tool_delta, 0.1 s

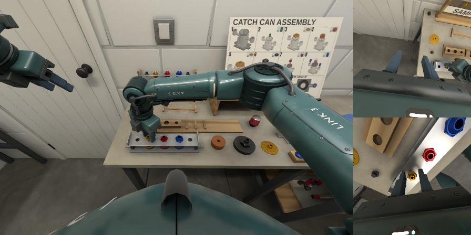R -107 411 299, 0 100 0, 76 0 -65, 31. L -347 210 332, 4 87 49, 100 1 -10, 50. Base. Head 0 46. Camera 473, 0 72 70, 100 0 0

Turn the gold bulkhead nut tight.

R499498500500500444500 B500500500 E499500
